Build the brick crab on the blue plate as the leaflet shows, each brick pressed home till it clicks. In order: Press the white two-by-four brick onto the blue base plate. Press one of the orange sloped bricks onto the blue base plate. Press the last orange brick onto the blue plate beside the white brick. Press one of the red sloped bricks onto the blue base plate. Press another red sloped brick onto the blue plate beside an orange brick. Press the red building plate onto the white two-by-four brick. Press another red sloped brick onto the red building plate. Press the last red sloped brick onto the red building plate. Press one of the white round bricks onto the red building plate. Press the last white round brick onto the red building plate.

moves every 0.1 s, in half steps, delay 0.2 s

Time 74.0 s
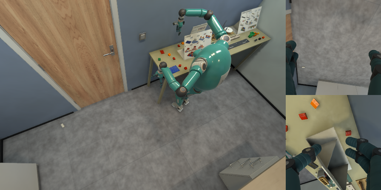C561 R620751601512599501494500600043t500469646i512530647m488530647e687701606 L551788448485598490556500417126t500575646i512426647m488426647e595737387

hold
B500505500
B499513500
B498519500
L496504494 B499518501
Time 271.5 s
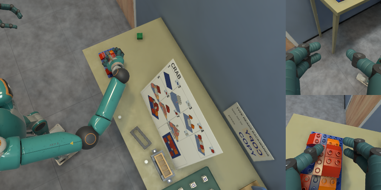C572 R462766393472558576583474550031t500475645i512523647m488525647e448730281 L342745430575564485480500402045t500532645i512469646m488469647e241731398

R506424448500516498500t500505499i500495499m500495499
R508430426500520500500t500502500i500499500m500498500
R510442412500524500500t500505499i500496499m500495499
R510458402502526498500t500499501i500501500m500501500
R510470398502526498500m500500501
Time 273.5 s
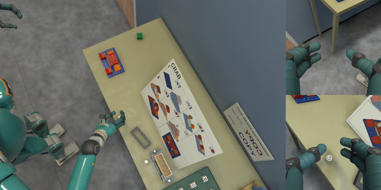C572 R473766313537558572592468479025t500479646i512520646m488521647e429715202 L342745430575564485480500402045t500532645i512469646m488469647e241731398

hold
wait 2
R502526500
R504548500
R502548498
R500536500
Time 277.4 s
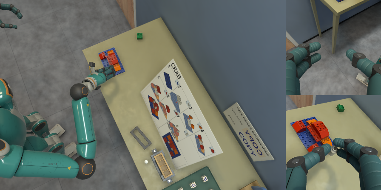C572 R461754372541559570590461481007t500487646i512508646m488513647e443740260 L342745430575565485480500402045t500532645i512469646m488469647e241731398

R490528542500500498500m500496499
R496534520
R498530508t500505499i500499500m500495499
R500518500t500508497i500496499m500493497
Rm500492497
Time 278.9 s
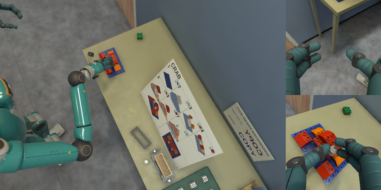C572 R459764383547559566588461473008t500486646i512510646m488513647e437747273 L342746430575564484480500402045t500532645i512469646m488469647e241731398

R500512502500516500500t500502499i500501500
R500510502500516500500
R500512502500516500500
R500512502500518500500
R500512502500514500500t500503499
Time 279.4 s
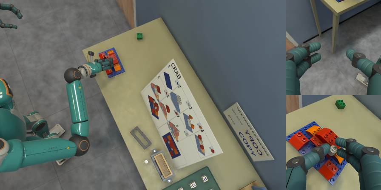C572 R459767383557559557582461459009t500486646i512511646m488513647e433750278 L342745430575564485480500402045t500532645i512469646m488469647e241731398

R502508502i500499500m500496499
R504506500
hold
R502502500
Ri500501500
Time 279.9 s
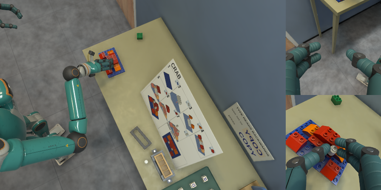C572 R460769383560559554580461454008t500486646i512510646m488513647e431752280 L342745430575564485480500402045t500532645i512469646m488469647e241731398

Rt500502499m500497498
hold
Rm500497499
R500500500504500500500t500503499i500499500m500496499
R500500498508500502500t500506498i500497499m500494498
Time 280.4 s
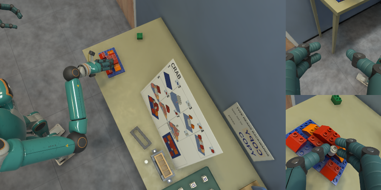C572 R460769384560559554580461454009t500486646i512511646m488513647e431752280 L342745430575564484480500402045t500532645i512469646m488469647e241731398

R500502498508500502500
Rt500505498
R500504500502500500500t500503499i500499500
R500504500i500501500m500495498
R500506500t500502499
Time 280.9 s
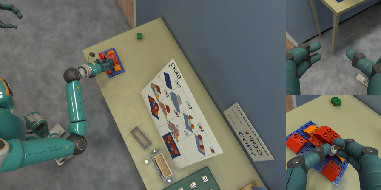C572 R460770383560557557580464452006t500487645i512509645m488513647e430753278 L342745430575564485480500402045t500532645i512469646m488469647e241731398

R500510500i500502501m500496499
R500512500
R500510500m500494498
R500506500i500499500
Rm500494498
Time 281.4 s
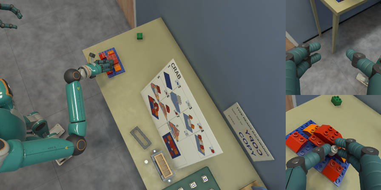C572 R460771383560557557580464452007t500488645i512511646m488514647e429754278 L342746430575564485480500402045t500532645i512469646m488469647e241731398

hold
Rt500501500i500501500m500497499
R500504500t500501500i500501500m500499500
R500502500t500498500i500502500m500501500
R502500500t500497500i500504500m500503500
R502500500t500495500i500505500m500504500
Ri500505500m500504500
R500496500t500497500i500504500m500502500
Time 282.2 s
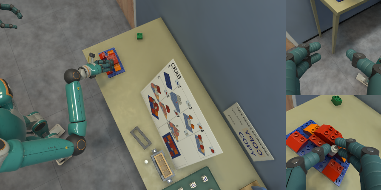C572 R460771383560557557580464452011t500486645i512512646m488516647e429754278 L342746430575564484480500402045t500532645i512469646m488469647e241731398

hold
R500492500t500499500m500500499
R500482500t500499500e510490502
R500472500i500501500
R500470500
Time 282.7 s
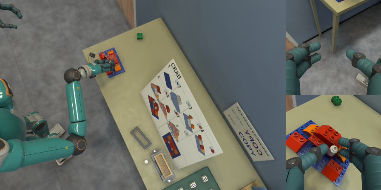C572 R460770383560557557580464452019t500482645i512517646m488518647e430753278 L342745430575564485480500402045t500532645i512469646m488469647e241731398

R504478498
R510484492
R516492488m500499500
R518500486
R514508490
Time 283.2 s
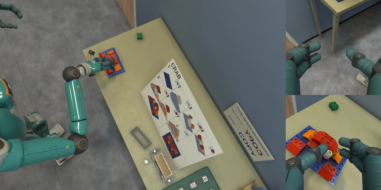C572 R461764382560557557580464452020t500481645i512518646m488518646e432751278 L342745430575564484480500402045t500532645i512469646m488469647e241731398

R508514496
R502516500
R500510500
R500508500
R500512500
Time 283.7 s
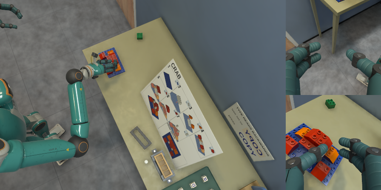C572 R464766381560557557580464452019t500481645i512518646m488518646e432751276 L342745430575564484480500402045t500532645i512469646m488469647e241731398

R498514500
Rt500498501
hold
Rt500496502
Rt500495502
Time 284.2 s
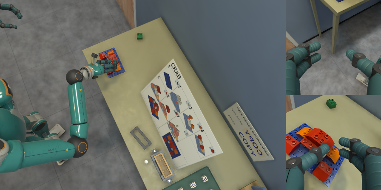C572 R463767381560556557580464452016t500484644i512518646m488518646e432752276 L342746430575564484480500402045t500532645i512469646m488469647e241731398

R502508496t500494502
R504502496e508492498
R504496496t500493502
R502490498t500494502
R500486500i500500501
R500482500t500501500
R502480496t500503499
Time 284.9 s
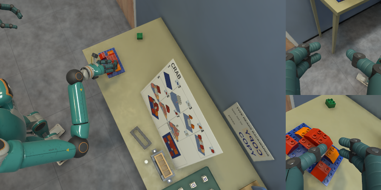C572 R464765380559557557580464452023t500478646i512518646m488518646e433750276 L343746430575564484480500402045t500532645i512469646m488469647e241731398

R504472488500504500500
R512470464500510500500t500502499
R520476432502518502500e508500462
R528494408502524502500t500501500e504506442
R532508400500524502500e496510432
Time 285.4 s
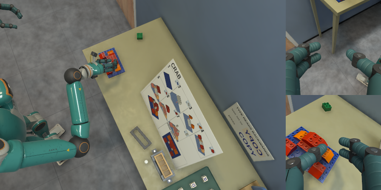C572 R466759375562557554578464448020t500480645i512518647m488518646e435750272 L342745430575564484480500402045t500532645i512469646m488469647e241731398

R532518400500522502500e492510424
R532520402502518502500e490506418
R532520400500514500500e488500412
R534516400500512500500e488490408
R536512400500508500500e488482404
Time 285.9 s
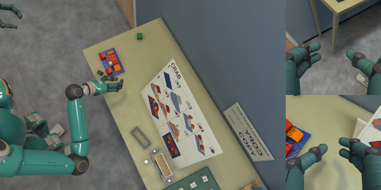C572 R474761348570557542567466434020t500481646i512518647m488518646e433751251 L342746430575564484480500402045t500532645i512469646m488469647e241731398

R536508400e486474400
R534504398500502500500e484464400
R534498398500504500500e480456402
R532500398500506500500e474456410
R532502398500508500500e470458418
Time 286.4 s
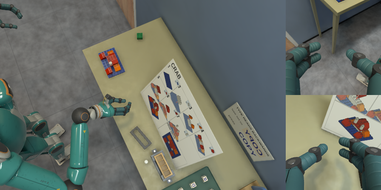C572 R484763320573557538563466430020t500481646i512518647m488518646e429743224 L342745430575564484480500402045t500532645i512469646m488469647e241731398

R528506398500514502500e466466430
R526504398500522502500e462478446
R524506398500530500500e462488458
R524510398500534500500e464494468
R530510400500534502500e468496474
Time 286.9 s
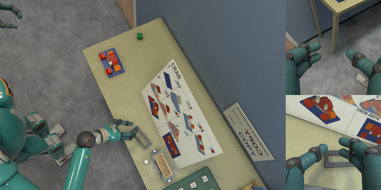C572 R492763292577558528554467422020t500481646i512518647m488518646e420735206 L342745430575564485480500402045t500532645i512469646m488469647e241731398

R538504402502530502500e474492476
R540504412500522502500e480486476
R538504428500512500500e488482482
R530502452500506500500
R518512472
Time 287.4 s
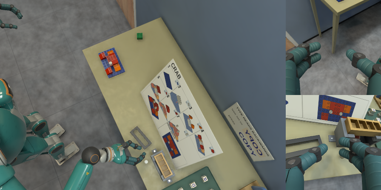C572 R501765266580559509533468411020t500481646i512518647m488518646e413731199 L342745430575564485480500402045t500532645i512469646m488469647e241731398

R510508488
hold
hold
hold
R502524500t500498500i500503500m500503500
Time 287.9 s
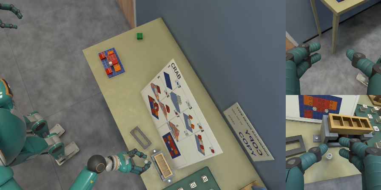C572 R505767261580559507531468411020t500481646i512518647m488518646e412731198 L342745430575564485480500402045t500532645i512469646m488469647e241731398

R502548500498502498500
R502548500t500498500
R502536500e494516508
R500526500
R498516500
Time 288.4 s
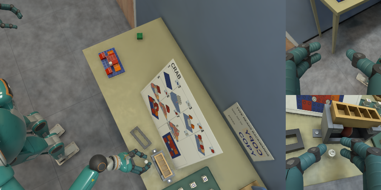C572 R506776261581558506530467411024t500479646i512520647m488520646e410736200 L342745430575564485480500402045t500532645i512469646m488469647e241731398

R498508500
R500502500
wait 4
R502498500
hold
hold
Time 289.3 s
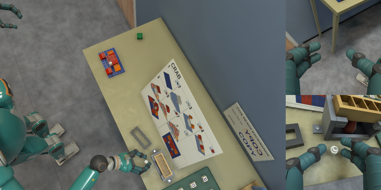C572 R505778261581558506530467411025t500479646i512521647m488520646e410737201 L342745430575564485480500402045t500532645i512469646m488469647e241731398

hold
R500500500502500500500t500501499i500498499
R500500500502498502500t500507498i500494498m500495499
Rt500503500i500496500m500497500
Rt500503500i500496500m500496500
Rt500503501i500497501m500496501
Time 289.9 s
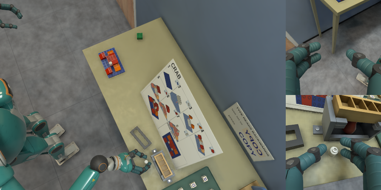C572 R506778261580559507531468411019t500482644i512518646m488519646e410737200 L342745430575564484480500402045t500532645i512469646m488469647e241731398

Ri500496500m500496500
Rt500504500i500496500m500495500
Rt500509496i500492497m500492497
Rt500515493i500488495m500488495
hold
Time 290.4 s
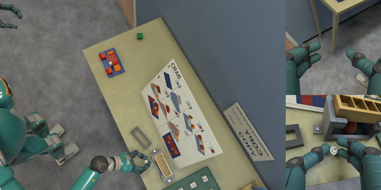C572 R506778261580559507531468411010t500486645i512512646m488514647e410737200 L342745430575564485480500402045t500532645i512469646m488469647e241731398

R500494500t500510496i500494498m500488495
R498486500t500508497i500499500m500486495
R492474498500500498500t500506498
R482468500502498494500t500506498i500502501m500488496
R454474516506492484500t500505498m500490496e456508482
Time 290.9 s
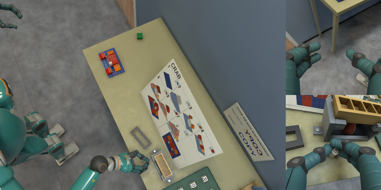C572 R505776261580559507531468411002t500490644i512502642m488515647e410735199 L342745430575564485480500402045t500532645i512469646m488469647e241731398

R428486536508488476500t500504498i500503501e430534492
R432492566506490478500t500503499i500503501m500492497e446556518
R452494592504494484500t500503499e482566548
R472492606502496490500m500491497e514564566
R482488608e532558576
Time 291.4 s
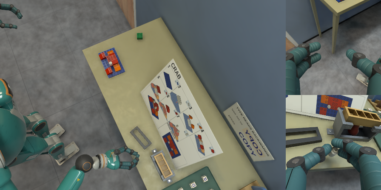C572 R491770271588545516533467411004t500488644i512505644m488514647e399745202 L342745430575564485480500402045t500532645i512469646m488469647e241731398

R486486608500498498500t500505498e540552584
R488482608e542546592
R490480608500500498500e542540598
R490482608e538534602
R488484608e532528606
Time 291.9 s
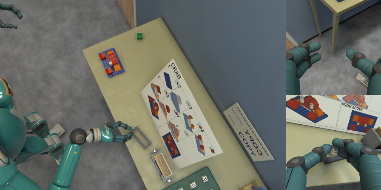C572 R487767297589542517533466412005t500488645i512506644m488514647e407757220 L342745430575564485480500402045t500532645i512469646m488469647e241731398

R484482608e528522606
R478484606e520516606
R472484604e512510604
R466484604e506506602
R462488602e500502598
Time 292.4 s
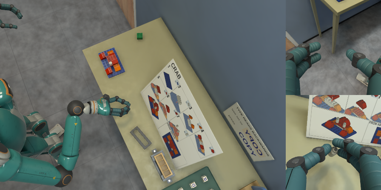C572 R483763326589542517532466412005t500488645i512506644m488514647e415764249 L342746430575565484480500402045t500532645i512469646m488469647e241731398

R456488600e496498596
R454484598498498502500e492490598
R452486596494498506500e490484598
R452484596494498508500e488476602
R454484598492498510500e486468602
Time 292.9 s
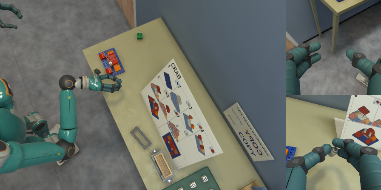C572 R471759357589543517533465412005t500488645i512506644m488514647e414763282 L342745430575564485480500402045t500532645i512469646m488469647e241731398

R456484600492498512500e484460604
R458488602490498514500e480452602
R460498598488498514500e476448596
R468510582490498512500
R478526560494498510500
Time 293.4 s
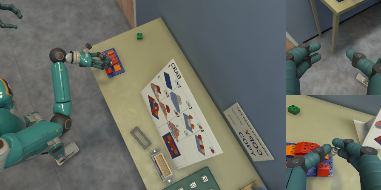C572 R458756384584553513538461416005t500488645i512506644m488514647e408751310 L342746430575565485480500402045t500532645i512469646m488469647e241731398

R488530532
R496524512
R500514502500500500500
hold
hold
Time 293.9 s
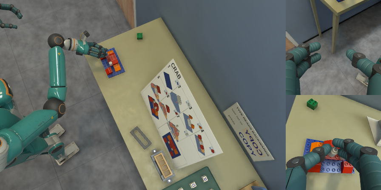C572 R454762395580558512541460418005t500488645i512506644m488514647e404747316 L342746430575564485480500402045t500532645i512469646m488469647e241731398

R502514502t500504499m500490497
R504528502500500502500
R504534502
R504532502500500502500
R504522504i500501501m500493497
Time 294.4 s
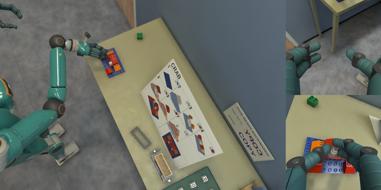C572 R454766395580559511541460418005t500487645i512506644m488513647e404748316 L342746430575564484480500402045t500532645i512469646m488469647e241731398

R504512504t500504499
Rt500503499i500502501m500494497
R500502500m500495498
Rt500502499i500502501
hold
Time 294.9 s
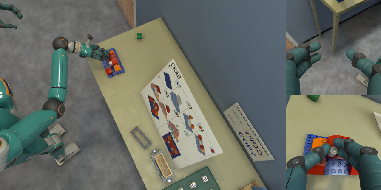C572 R455770396580560511541461418006t500487646i512507645m488513646e403748316 L342745430575564485480500402045t500532645i512469646m488469647e241731398

hold
R502500498504500500500t500503499
R502500498506500500500t500504499
R502500498508500500500i500499500
R500500498508500500500
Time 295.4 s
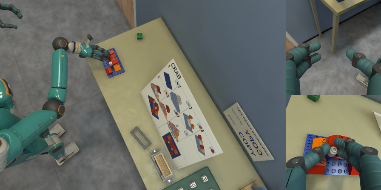C572 R455770395580559512541462417008t500486646i512509646m488513646e403749315 L342746430575564484480500402045t500532645i512469646m488469647e241731398

R500500498
Rt500503499i500501500
Rt500502499m500496499
Rm500497499
Rt500501499i500501500
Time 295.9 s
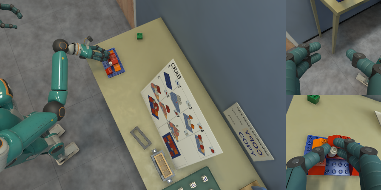C572 R455770395580559515541466416007t500487646i512508646m488513646e403750314 L342745430575564485480500402045t500532645i512469646m488469647e241731398

Rt500502499
R500502500t500504499m500496499
Rt500505498i500498499m500494498
R500504500502500500500t500506498
R500504500t500505498
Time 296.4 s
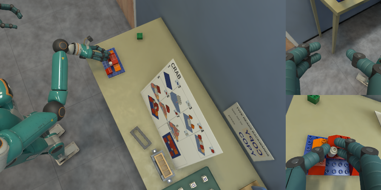C572 R455770395580559515541466416008t500486645i512509646m488513647e403750314 L342745430575564485480500402045t500532645i512469646m488469647e241731398

R500504498i500499500
R500508498t500503499
R500514500
Rm500494498
Ri500501500
